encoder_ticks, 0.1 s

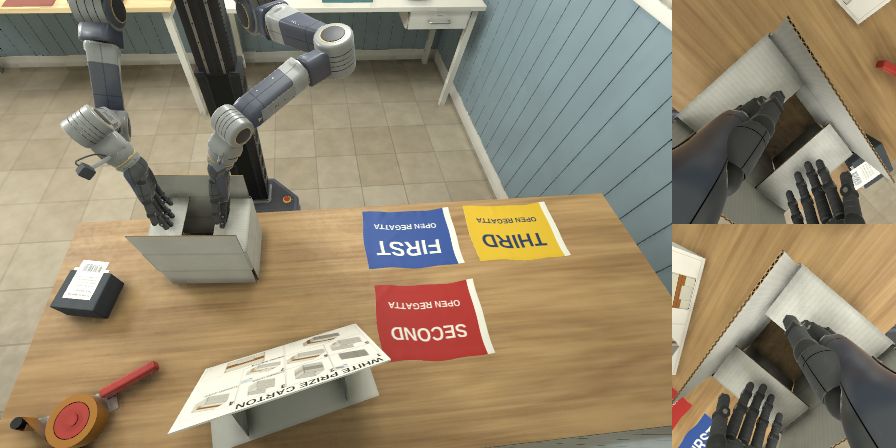R joints 4 46 -25 82 40 -98 121, 559 20 1091, 11 90 -42, 20 -43 -88, 30, tips 55 104 74, 27 144 97, 5 153 102, -18 144 98, -40 122 85. L joints 36 92 -101 84 105 -51 129, 559 39 1088, 11 -90 -42, -20 -43 88, 28, tips 56 -104 74, 27 -143 97, 3 -151 104, -18 -145 98, -40 -124 84. Torso joints 695. Base. Camera 1059 351 1745, -54 6 -84, 6 100 3
2091,2575,1762,2976,2509,932,3422,30,55,104,74,27,144,97,5,153,102,-18,144,98,-40,122,85,2463,3092,902,3000,3244,1466,3514,28,56,-104,74,27,-143,97,3,-151,104,-18,-145,98,-40,-124,84,695,0,0,2048

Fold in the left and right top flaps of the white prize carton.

2092,2570,1764,2974,2512,938,3418,30,56,104,74,27,143,97,2,154,101,-18,144,98,-39,122,86,2465,3085,902,2997,3247,1467,3508,29,56,-104,74,27,-143,97,2,-151,104,-17,-144,98,-40,-124,84,694,0,0,2048
